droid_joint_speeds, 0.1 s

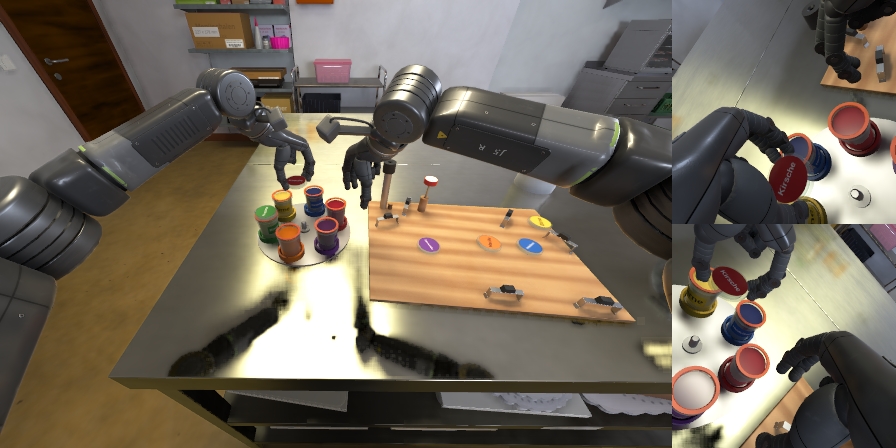R joints 118 26 -91 88 -101 71 -131, 601 -46 139, 0 1 -100, 96 29 0, 61, tips 15 9 124, 24 84 125, 6 85 125, -10 40 66, -21 39 59. L joints 108 25 -78 63 92 -70 -2, 667 94 133, -2 -1 -100, -75 66 0, 46, tips 15 -16 124, 24 -76 126, 6 -77 125, -11 -43 56, -22 -41 51. Torso joints 176. Base. Head 0 30. Camera 174 0 416, 76 0 -65, 0 -100 0

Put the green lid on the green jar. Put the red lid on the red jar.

[0.01, 0.57, 0.06, 0.21, 0.12, 0.01, -0.39, 0.36, 0.000, 0.000, 0.000, 0.000, 0.000, 0.000, 0.000, 0.000, 0.000, 0.000, 0.000, 0.000, 0.000, 0.000, 0.000, 0.05, -0.34, -0.14, 0.15, -0.27, 0.10, 0.62, 0.68, 0.000, 0.000, 0.000, 0.000, 0.000, 0.000, 0.000, 0.000, 0.000, 0.000, 0.000, 0.000, 0.000, 0.000, 0.000, -0.003, 0.000, 0.000, 0.00, 0.00, 0.00]
